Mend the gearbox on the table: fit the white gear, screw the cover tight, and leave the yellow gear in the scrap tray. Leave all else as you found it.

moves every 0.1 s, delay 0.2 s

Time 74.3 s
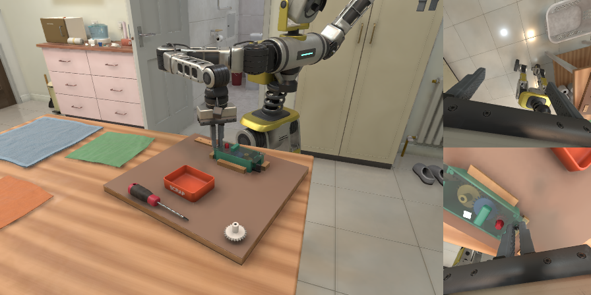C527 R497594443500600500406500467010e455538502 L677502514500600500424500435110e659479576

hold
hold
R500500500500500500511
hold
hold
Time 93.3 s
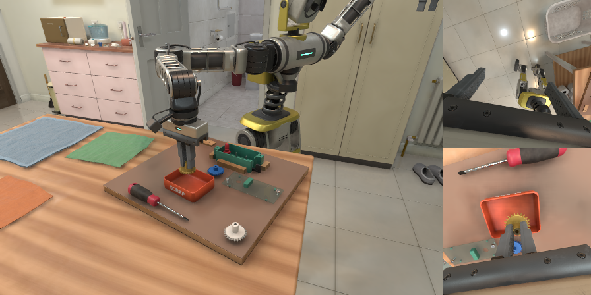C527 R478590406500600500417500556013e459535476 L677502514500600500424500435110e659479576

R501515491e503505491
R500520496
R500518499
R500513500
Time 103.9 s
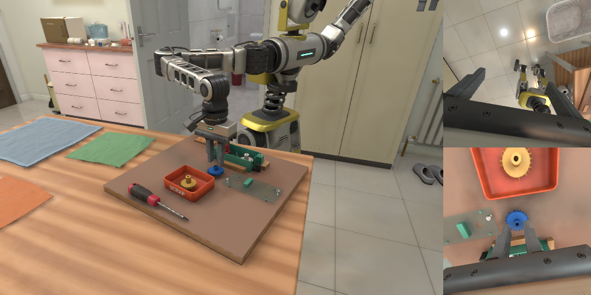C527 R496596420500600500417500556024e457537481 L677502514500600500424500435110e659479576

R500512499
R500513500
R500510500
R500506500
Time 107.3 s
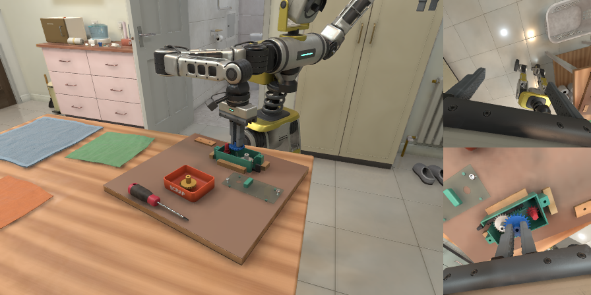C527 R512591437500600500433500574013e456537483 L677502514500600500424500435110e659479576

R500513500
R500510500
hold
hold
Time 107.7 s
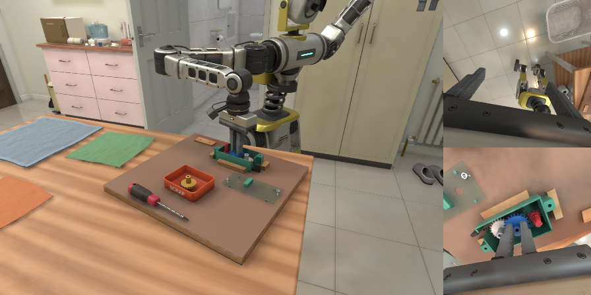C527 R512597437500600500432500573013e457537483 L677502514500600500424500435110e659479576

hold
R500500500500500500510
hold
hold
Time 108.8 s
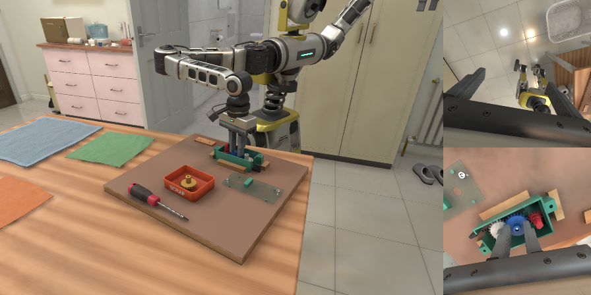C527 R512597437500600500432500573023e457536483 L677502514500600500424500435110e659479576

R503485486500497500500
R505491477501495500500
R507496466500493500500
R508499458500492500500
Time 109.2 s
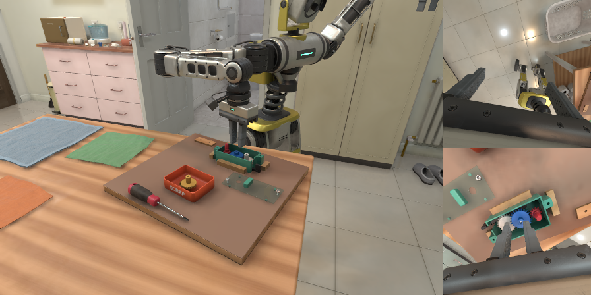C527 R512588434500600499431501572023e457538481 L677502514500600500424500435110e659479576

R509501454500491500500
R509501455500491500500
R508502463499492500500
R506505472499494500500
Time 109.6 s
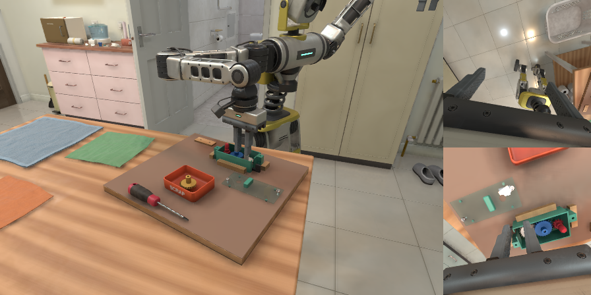C527 R516588415501600501422500562023e465537462 L677502514500600500424500435110e659479576

R503512481499496500500
R501518489
R500521495
R500521499
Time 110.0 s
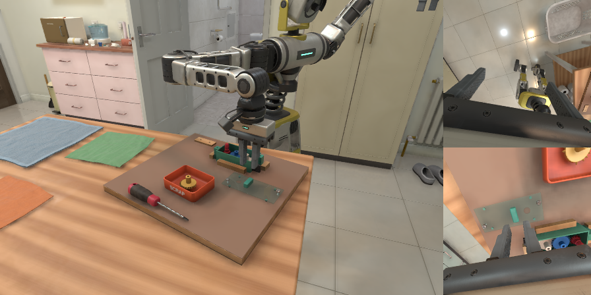C527 R518591404501600500417500556023e468537456 L677502514500600500424500435110e659479576

R500513500
hold
hold
R500500500
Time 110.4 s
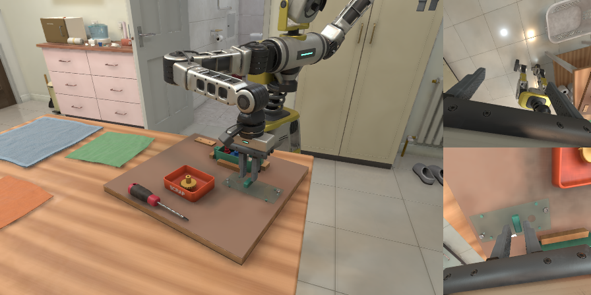C527 R518598403500600500417500556023e469537456 L677502514500600500424500435110e659479576

R500501500
R500506500
R500511500
R500512500
R500510500
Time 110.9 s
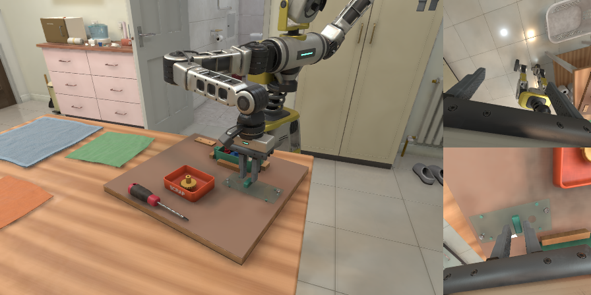C527 R518599403501600500417501556023e469537456 L677502514500600500424500435110e659479576

R500505500500499501500
hold
R500500500500500500500
hold
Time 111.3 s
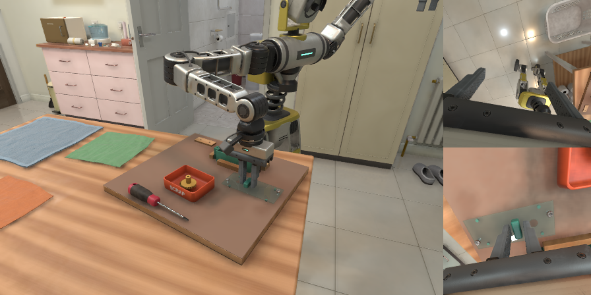C527 R518603403500600500417500555023e469537455 L677502514500600500424500435110e659479576

R500500500500500500477
hold
hold
hold
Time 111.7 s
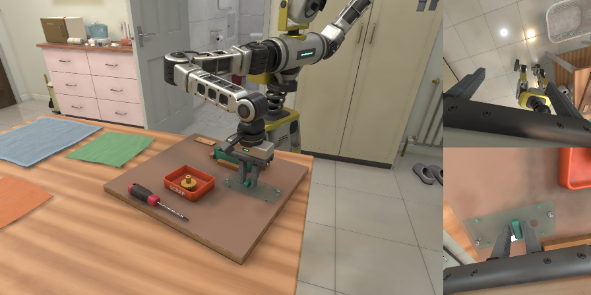C527 R518603403500600500417500556013e469537455 L677502514500600500424500435110e659479576

hold
hold
hold
hold
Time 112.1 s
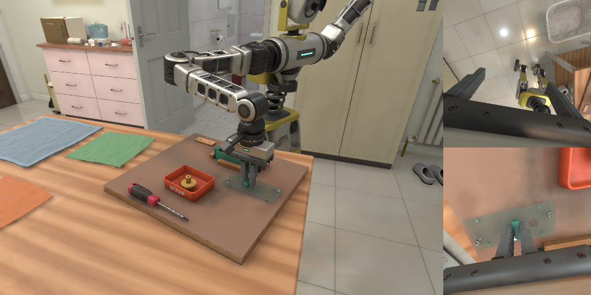C527 R518603403500600500417500555012e469537455 L677502514500600500424500435110e659479576

R500490500
R500480500
R499471500e497502502
R499468501e499502502
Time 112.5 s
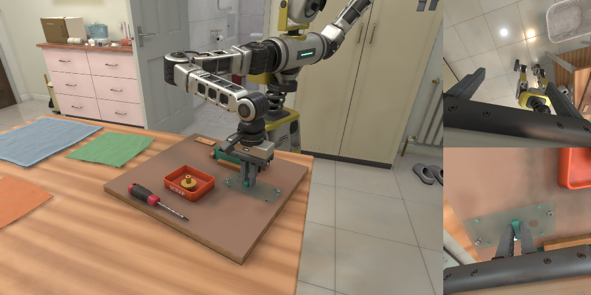C527 R518602403500600500417500555012e469537455 L677502514500600500424500435110e659479576

R499473506e498501502
R498482512e495501507
R495491521
R493497530
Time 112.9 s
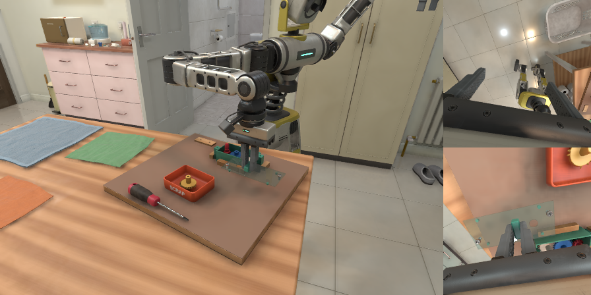C527 R518589404500600500417500555012e468537456 L677502514500600500424500435110e659479576

R492501539
R490503545
R489503546e483502538
R490503544501501500500
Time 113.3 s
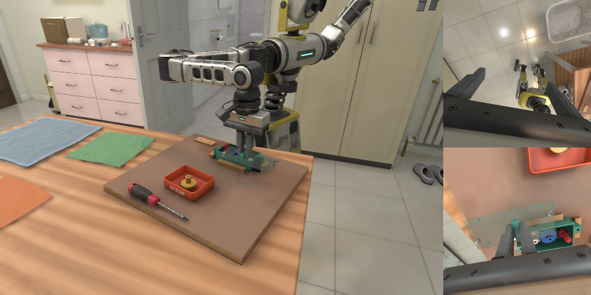C527 R515587419500600499417500555012e461537470 L677502514500600500424500435110e659479576

R493503536
R495502526
R497501513
hold
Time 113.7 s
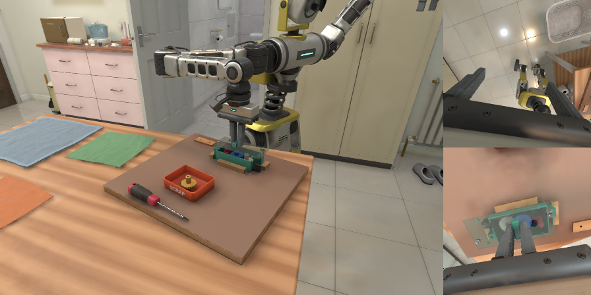C527 R512589435500600500417500556012e457537481 L677502514500600500424500435110e659479576

hold
hold
R500502500
R500504500
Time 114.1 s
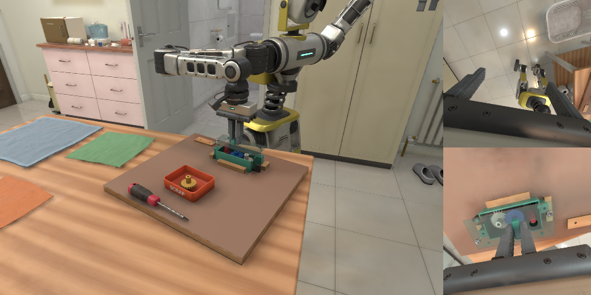C527 R511589438500600500417500556012e456537485 L677502514500600500424500435110e659479576

R500506500
R500506500
R500506500
R500505500
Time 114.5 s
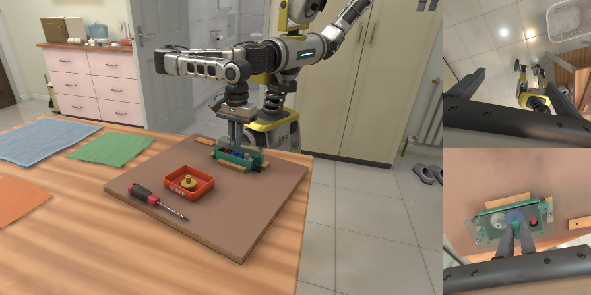C527 R511591438500600500417500556012e456537485 L677502514500600500424500435110e659479576

R500504500
R500504500
R499505500
R499505500
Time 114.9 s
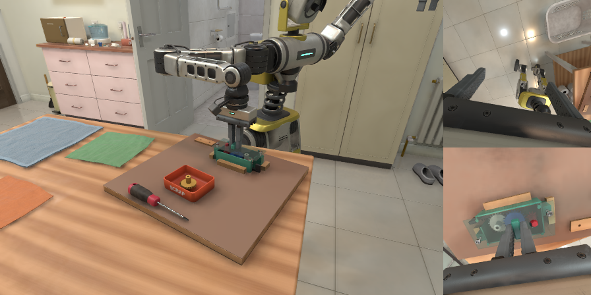C527 R511593438500600500417500556012e456537485 L677502514500600500424500435110e659479576

R500503500
hold
hold
R500500500500499500510
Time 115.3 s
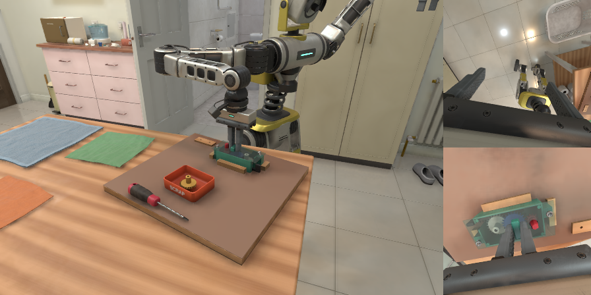C527 R511595438500600500417500556012e456537485 L677502514500600500424500435110e659479576

R500500500500499500509
hold
hold
hold
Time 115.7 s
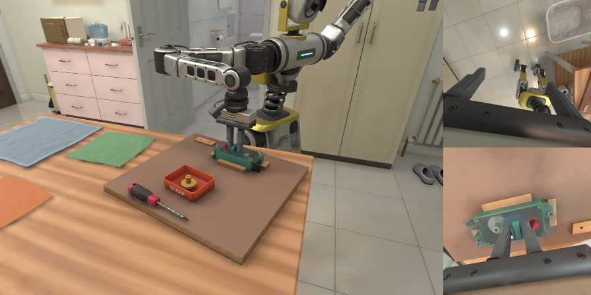C527 R511595438500600500417500555021e456537485 L677502514500600500424500435110e659479576

hold
R500491500e500504500
R502483499e499506498
R510484496e502503487
R519491491
R530497486
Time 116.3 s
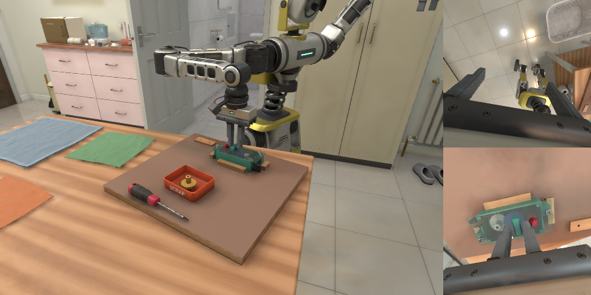C527 R511591438500600500417500555021e456538485 L677502514500600500424500435110e659479576

R536502484
R534504486
R526504489
R514502494
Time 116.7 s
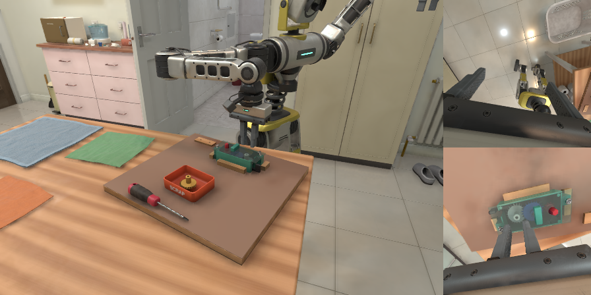C527 R522589433500600500417500555021e461537470 L677502514500600500424500435110e659479576

hold
R500500500
hold
R500501500500499499505
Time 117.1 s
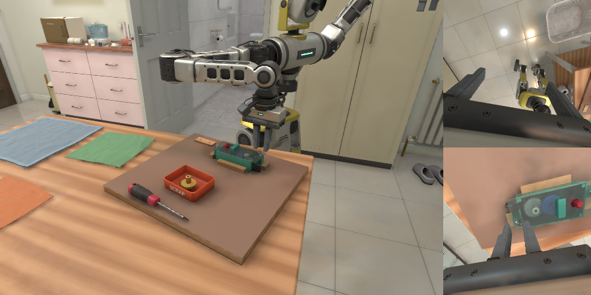C527 R530590430500600500417500556021e465537461 L677502514500600500424500435110e659479576

R500504500
R500508500500498500500
R500510500
R500510500
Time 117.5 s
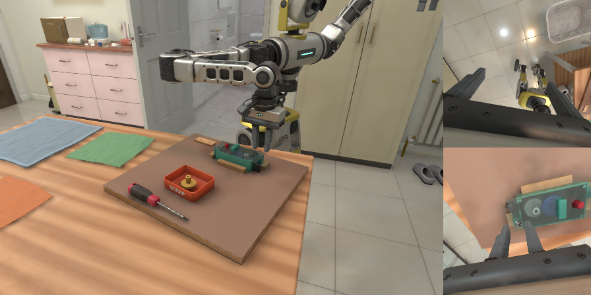C527 R529591430501600500416500555026e465537462 L677502514500600500424500435110e659479576

R500506500
hold
hold
R500500500500500500484
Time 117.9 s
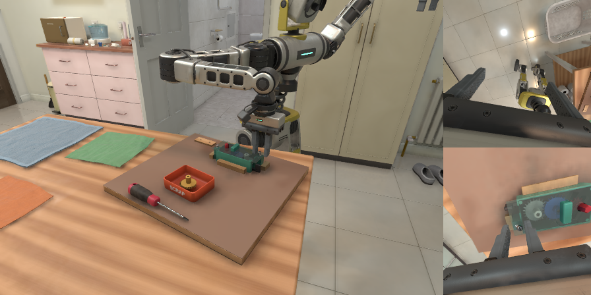C527 R530594430500600500416500554026e465537462 L677502514500600500424500435110e659479576

hold
hold
hold
hold
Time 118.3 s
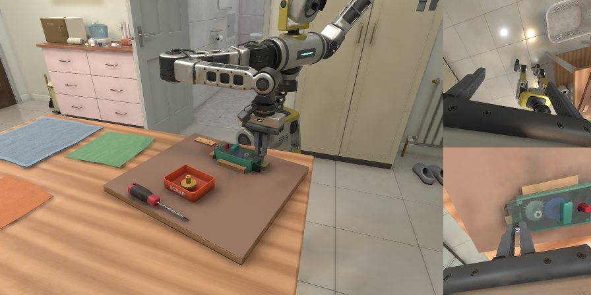C527 R530594430500600500416500554010e465537462 L677502514500600500424500435110e659479576

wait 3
R500500500500480500514
R500500500500461500500e500503499
R500500500500453500500
R500500500500452500500
R500501500500452500500
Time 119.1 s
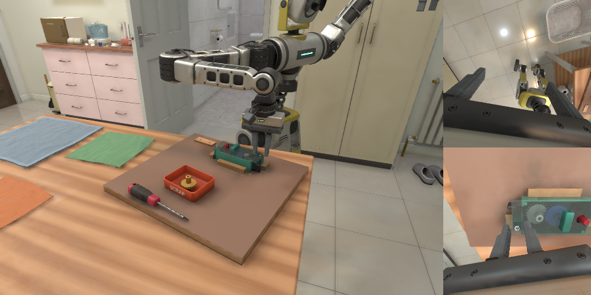C527 R530594430500600500402500520024e465538462 L677502514500600500424500435110e659479576

R500501500500452500500
R500500500500452500500
R500500500500455500500e499503499
R500500500500471500500
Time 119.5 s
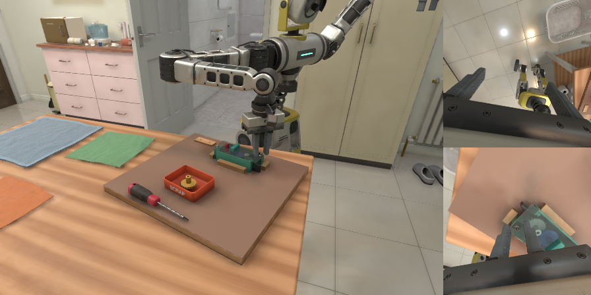C527 R529595430500600500413500451024e465537462 L677502514500600500424500435110e659479576

hold
hold
hold
R500500500500500500484
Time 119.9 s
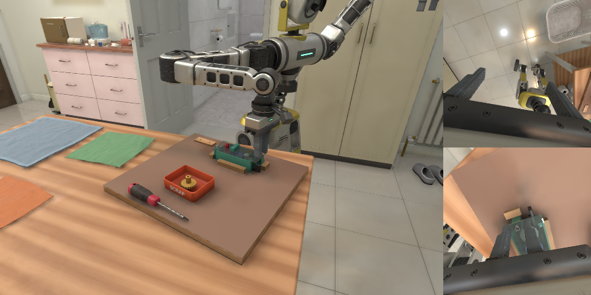C527 R529595430500600500434500425024e465538462 L677502514500600500424500435110e659479576

hold
hold
hold
hold
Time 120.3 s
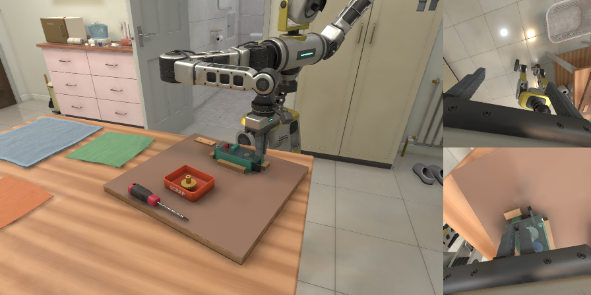C527 R529595430500600500434500425010e465538462 L677502514500600500424500435110e659479576

R500500500500500500497
R500500500500512500506
R500500500500533500500
R500500500500548500500
R500500500500553500500
R500500500500553500500
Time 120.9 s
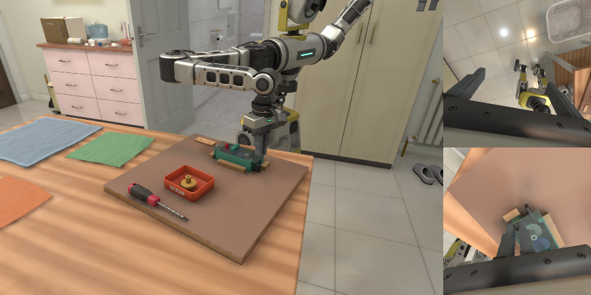C527 R529595430500600500414500449010e465537462 L677502514500600500424500435110e659479576

R500500500500553500500e500502499
R500500500500554500500
R500500500500554500500
R500500500500553500500
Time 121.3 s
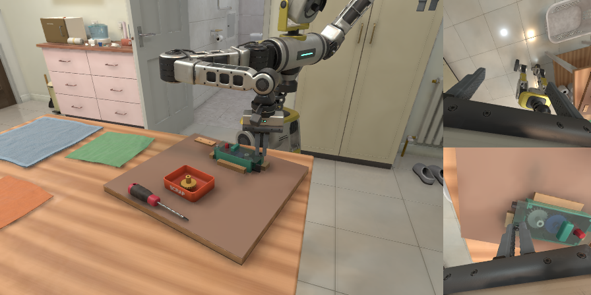C527 R529595430500600500403500524010e465537462 L677502514500600500424500435110e659479576

R500500500500553500500e500501499
R500500500500554500500
R500500500500554500500
R500500500500554500500
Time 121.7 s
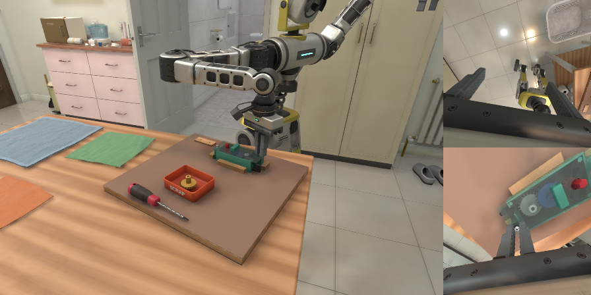C527 R529595429500600500458500591010e465537462 L677502514500600500424500435110e659479576

R500500500500553500500e499503499
R500500500500553500500
R500500500500554500500
R500501500500554500500
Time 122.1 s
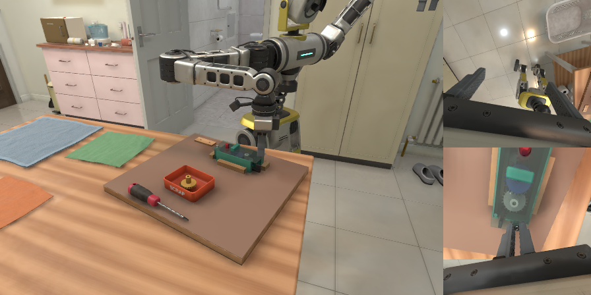C527 R529595429500600500525500597010e465537462 L677502514500600500424500435110e659479576

R500500500500554500500
R500500500500554500500
R500501500500553500500e499503499
R500501500500553500500
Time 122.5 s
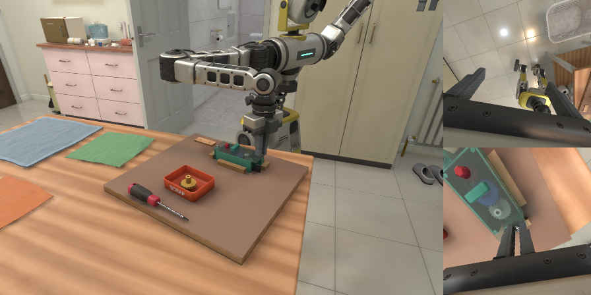C527 R529595429500600500586500550010e465537462 L677502514500600500424500435110e659479576

R500501500500554500500
R500501500500554500500
R500501500500553500500
R500501500500542500500
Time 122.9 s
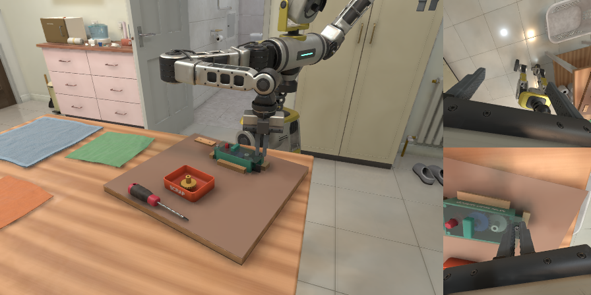C527 R529595429500600500597500474010e465537461 L677502514500600500424500435110e659479576

R500501500500521500500
hold
hold
R500501500500500500510
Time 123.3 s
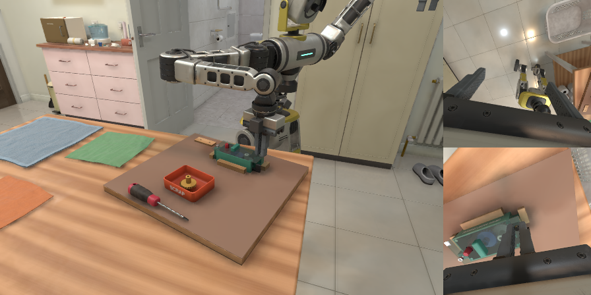C527 R530595429500600500574500432010e465537461 L677502514500600500424500435110e659479576

R500501500500500500508
hold
R500500500
R500500500500496500500
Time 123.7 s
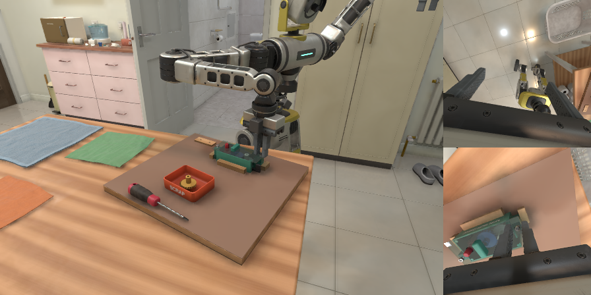C527 R530595429500600500573500432018e465537461 L677502514500600500424500435110e659479576

R500500500500478500500e498504500
R500500500500459500500
R500500500500449500500
R500500500500447500500
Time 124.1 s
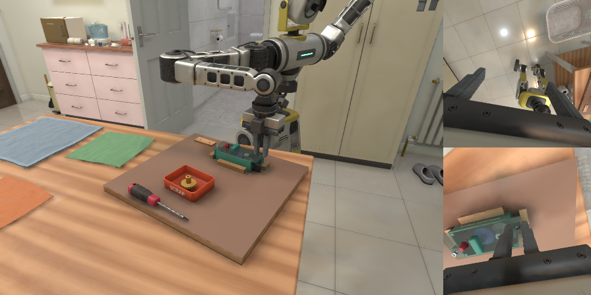C527 R530595429500600500586500450018e465537461 L677502514500600500424500435110e659479576

R500500500500447500500
R500500500500447500500
R500500500500447500500e499502500
R500500500500447500500
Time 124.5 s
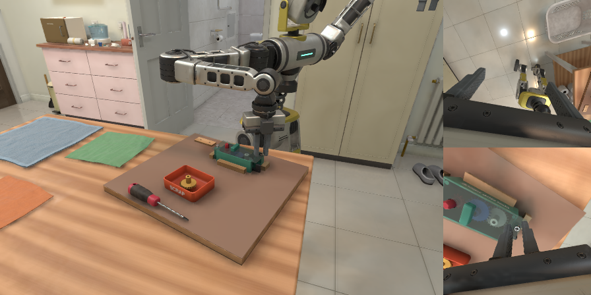C527 R530595429500600500594500534018e465537461 L677502514500600500424500435110e659479576

R500500500500447500500
R500500500500447500500
R500500500500447500500
R500500500500447500500e499502500
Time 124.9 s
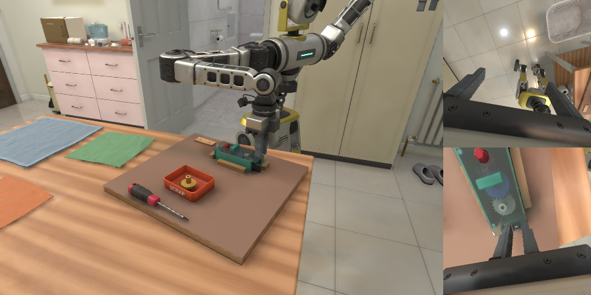C527 R530595429500600500552500586018e465537462 L677502514500600500424500435110e659479576

R500500500500447500500
R500500500500447500500
R500500500500447500500
R500500500500447500500e500501499
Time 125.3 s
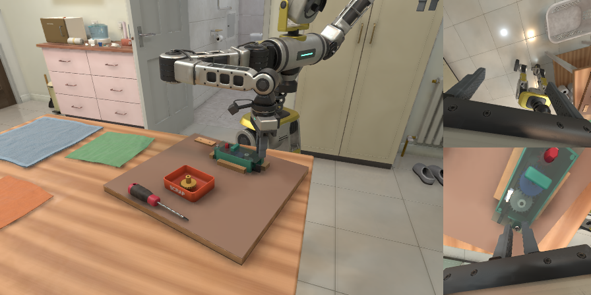C527 R529595429500600499477501597018e465537462 L677502514500600500424500435110e659479576

R500500500500447500500
R500500500500447500500
R500500500500448500500
R500500500500448500500e500502499
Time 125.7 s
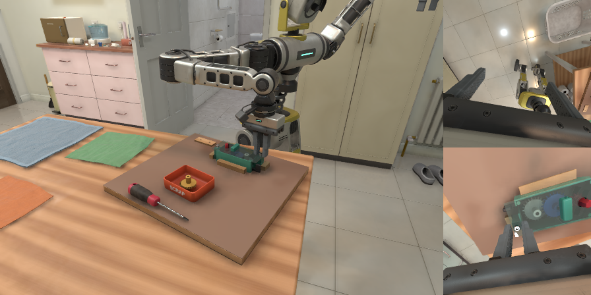C527 R529595430500600500415501553018e465537462 L677502514500600500424500435110e659479576

R500500500500447500500
R500500500500450500500
R500500500500469501500
R500500500500488501500
